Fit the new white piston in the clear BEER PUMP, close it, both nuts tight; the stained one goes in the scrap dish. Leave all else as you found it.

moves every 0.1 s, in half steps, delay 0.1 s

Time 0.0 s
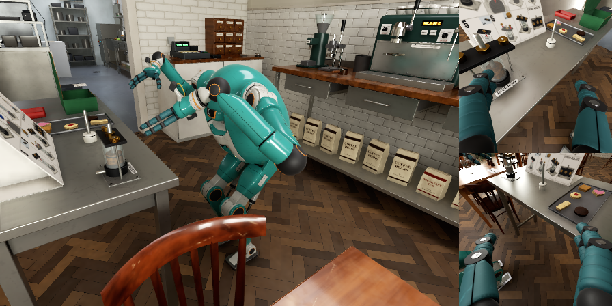C526 R392569593487550414401500515126t500425646i512574647m488574647e439596672 L442567453415550517519500598126t500575645i512426647m488426647e547586424

hold
R500496500 L500496500
R500486500e504482505 L500484500e507478500
R502472501e508466507 L500470500e512460500
R502460501499500502500e508454507 L502460501499500502500e512450503
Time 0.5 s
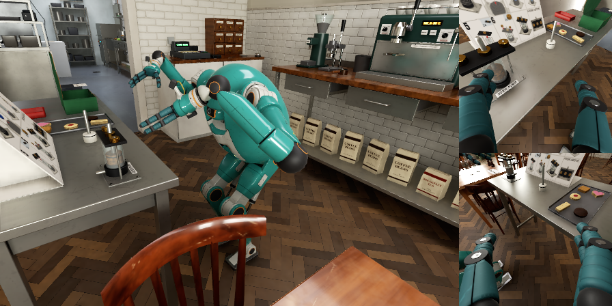C526 R392566593487550414401500515126t500425646i512574647m488574647e440594672 L442565453415549517519500598126t500575645i512426647m488426647e547584424

R500452500e503450507 L502452501e509444501
R500446500e499446506 L502444501e505438499
R502450501e500450504 L500448500e504444500
R502452501e502452504 L500452500499500502500e505446503
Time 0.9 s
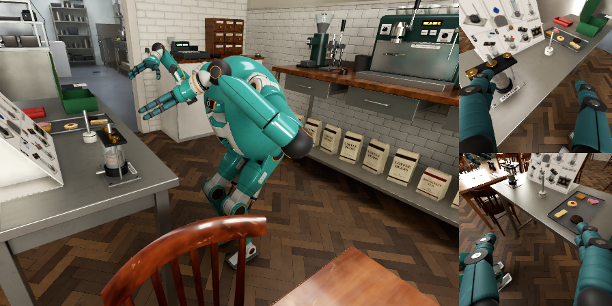C526 R393555594487549414401499515126t500425646i512574647m488574647e440583674 L442553453414549517519500598126t500575645i512426647m488426647e549572424

R500454500499500502500e502454504 L502454501e509448505
R500458500e505458503 L502458501e509452505
R502460501e505458503 L502458501e508452507
R502454501e504452505 L500452500e508448507
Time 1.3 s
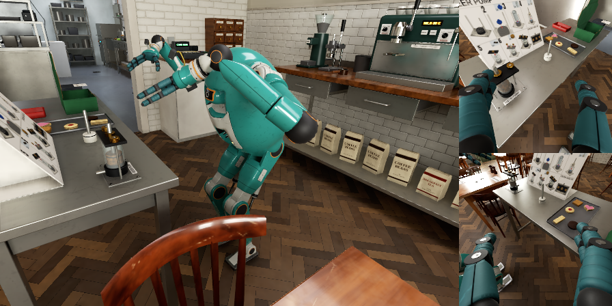C526 R393545594486549414401499515126t500425646i512574647m488574647e440573675 L442543453414548517520501598126t500575645i512426647m488426647e551560425

R500454500e504452505 L500454500e509448508
R499456502e506452506 L502458501e510448511
R501456503e506452506 L502456501499500502500e512448512
R502460501e506454506 L500460500e512450512
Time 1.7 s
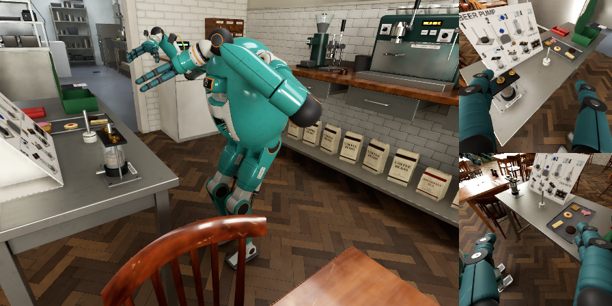C526 R393535594486549414401499515126t500425646i512574647m488574647e441563676 L443533454414548517520501598126t500575645i512426647m488426647e553549427

R500464500e505456508 L500466500500500500500e509452512
R498472499e505460508 L499474497501500498500e508458514
R497484498501500498500e508466507 L498488496502500497500e509468517
R495498497502500497500 L495504497502500497500e506482513
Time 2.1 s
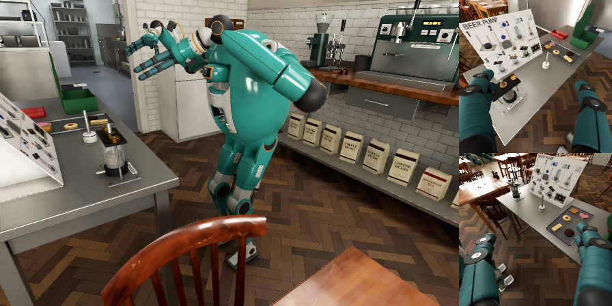C526 R393528594487549414401499515126t500425646i512574647m488574647e442553677 L442526453414548517520501598126t500575645i512426647m488426647e555539430

R497506498 L497510498
hold
hold
hold
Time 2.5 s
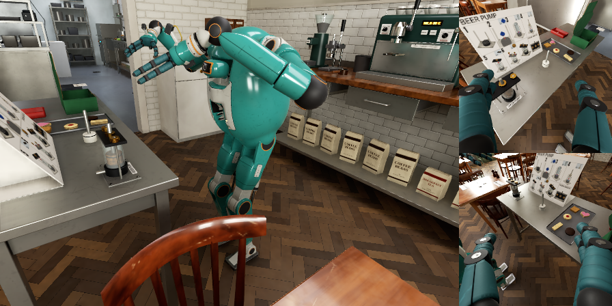C526 R392529593488550414401501515126t500425646i512574647m488574647e443550678 L442528453415549517520499598126t500575645i512426647m488426647e556537432

E500520
hold
L500498500
hold
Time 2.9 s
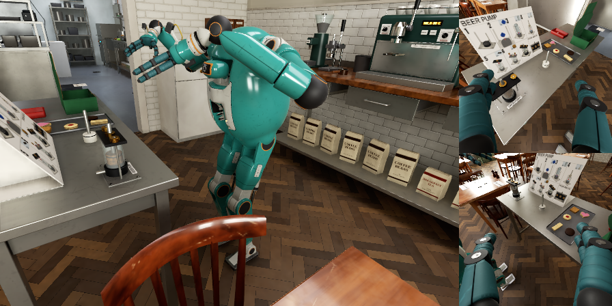C526 R392529593487550414401500515126t500425646i512574647m488574647e443550678 L442528453415549517520500598126t500575645i512426647m488426647e556537432

hold
hold
R487492495503502514500t500502500i500498500m500498500 L501512510499498497500t500497500i500503500m500503500
R470484487508504530500t500511500i500489500m500489500 L500530519499498495500t500489500i500511500m500511500
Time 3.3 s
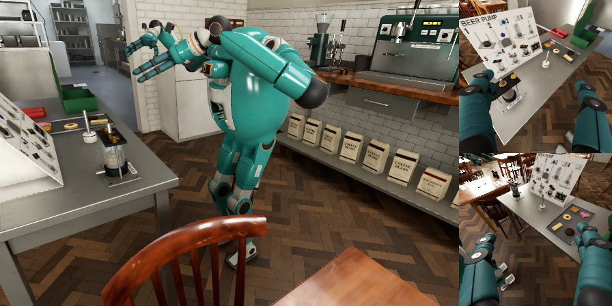C526 R392529593487550414401499515126t500425646i512574647m488574647e443550678 L442528453415549517520500598126t500575645i512426647m488426647e556537432

R452478479514504548500t500512500i500488500m500488500 L499552532498496492500t500488500i500512500m500512500
R437472472517504561500t500511499i500489499m500489499 L501570542499496490500t500489500i500511500m500511500
R431468468518506571500t500508499i500490499m500490499 L501574545498496487500t500492500i500511500m500511500
R429466467518508576500t500506500i500489500m500489500 L502568540497496489500t500494500i500511500m500511500
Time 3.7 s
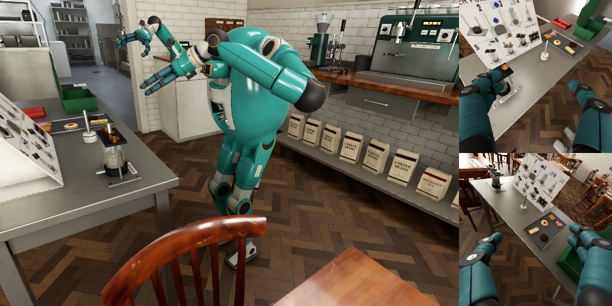C526 R380524588465550421409460515105t500438646i512560647m488560647e437546676 L442541460418555514517500599105t500562646i512439647m488439647e555539432

R432464466518508576500t500506500i500488500m500488500 L500548531500496493500t500495500i500511500m500511500
R438464463518506576500t500506500i500487500m500487500 L502530520500498496500t500494500i500511500m500511500
R451464461520506577500t500507500i500488500m500488500 L501514510499500497500t500493500i500511500m500511500
R461460460520506577500t500508500i500488500m500488500 Lt500492500i500511500m500511500
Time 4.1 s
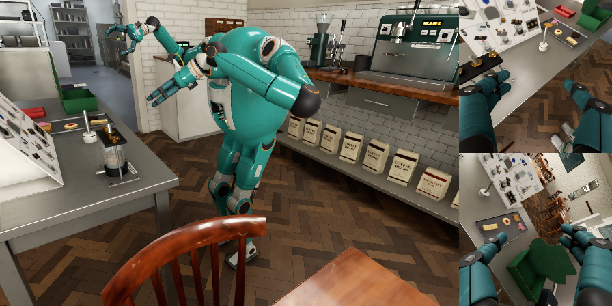C526 R365516581438532429446417510084t500446646i512546646m488546646e432542674 L442551466421560512515500599085t500555646i512453647m488453647e553544433

R475460460521504575500t500508500i500488500m500488500 Lt500492500i500511500m500511500
R485460459523502574500t500509500i500488500m500488500 Lt500491500i500512500m500512500
R497460459526500574500t500509500i500488500m500488500 Lt500491500i500512500m500512500
R504458458527500572500t500509500i500495500m500495500 Lt500491500i500511500m500511500
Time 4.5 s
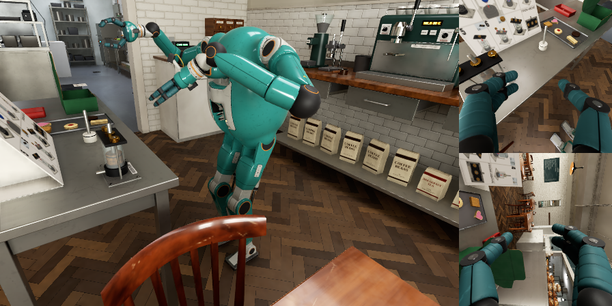C526 R359507572425505434499400494061t500455646i512533647m488533647e428542670 L442551466421560512515500599062t500545646i512466647m488466647e553544433

R514456457527498572500t500512500i500495500m500495500 Lt500490500i500506500m500506500
R521456457527498572500t500512500i500497500m500497500 Lt500489500i500504500m500504500
R527458455527500572500t500512500 Lt500488500
R531460456529500573500t500509498i500491498m500491498 Lt500491498i500509498m500509498
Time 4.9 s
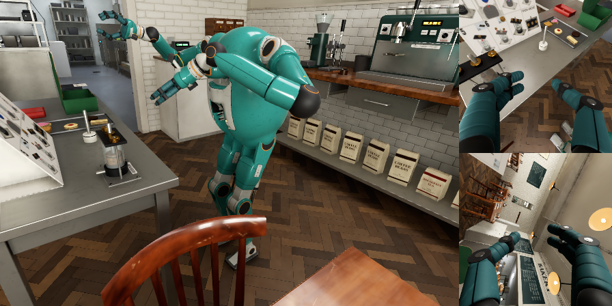C526 R363497562430480431550417474042t500468646i512527647m488527647e424544666 L442551466421560512515500599042t500533646i512474647m488474647e553544433

R534468455530498571500t500503500i500499500m500499500 Lt500497500i500501500m500501500
R534474458528498570500t500510497i500493498m500493498 Lt500498500
R539482458527498572500t500500501i500503501m500503501
R542488457527498572500 Li500498500m500498500
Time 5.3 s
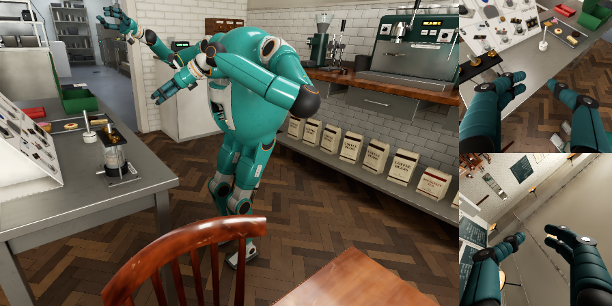C526 R371489552447462424584462461027t500477644i512521646m488521646e420544662 L442551466421560512515500599034t500527646i512476647m488476647e553544433

R546498458527498572500
R551506458526496574500
R552516459524496573500
R555522458525496571500
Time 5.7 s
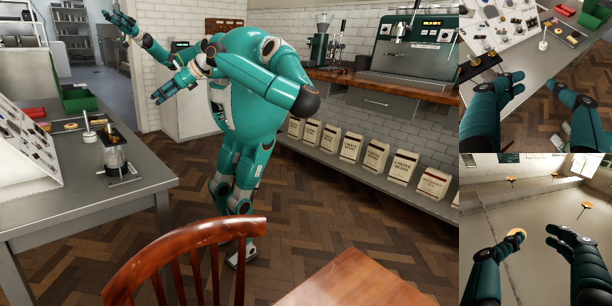C526 R382489542472456415589520460033t500474646i512525647m488525647e418545658 L442551466421560512515500599034t500526646i512475647m488475647e553544433

R559530459527496572500
R560536461527496572500
R556540464527496572500
R553540466527496572500
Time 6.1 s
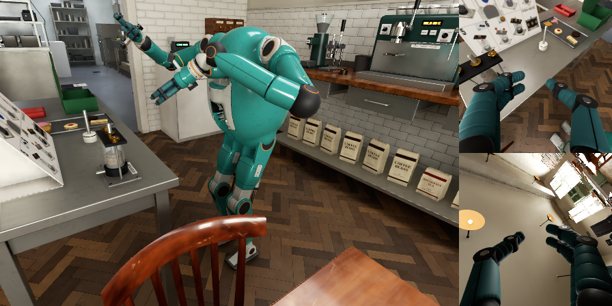C526 R395497533496465406565570471034t500474646i512525647m488525647e415546655 L442551466421560512515500599034t500526646i512475647m488475647e553544433

R546544469527496572500
R539548474527496572500
R527550481527494572500
R518550485527494572500
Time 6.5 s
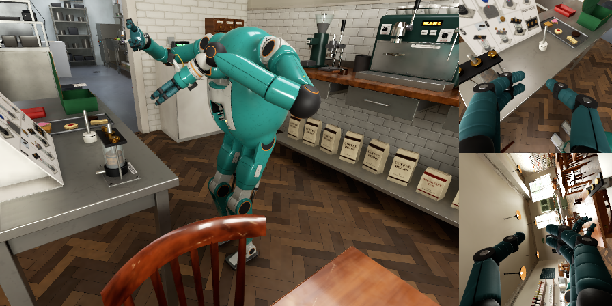C526 R405507527512488401518598490034t500474646i512525647m488525647e412539654 L442551466421560512515500599034t500526646i512475647m488475647e553544433

R511552490527492572500
R503554495528490570500
R497558498528492570500
R492560502528492570500
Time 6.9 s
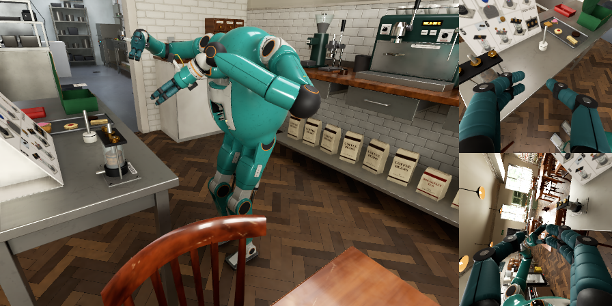C526 R407520525517516403464593509034t500474646i512525647m488525647e409531653 L442551466421560512515500599034t500526646i512475647m488475647e553544433

R487564506528490570500
R482566508528490570500
R479568508530492571500
R480566509528492570500
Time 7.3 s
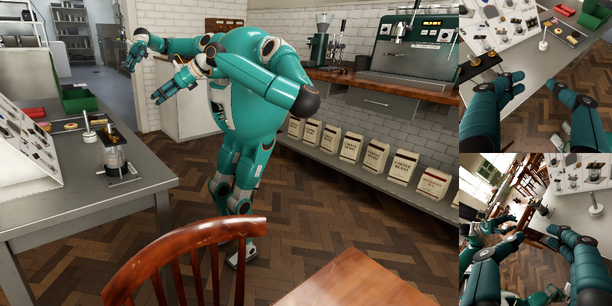C526 R404535526507543410421558522034t500474646i512525647m488525647e408524652 L442551466421560512515500599034t500526646i512475647m488475647e553544433

R483564509527492567500
R484558507523492563500
R485544505518494548500
R491528504512498530500
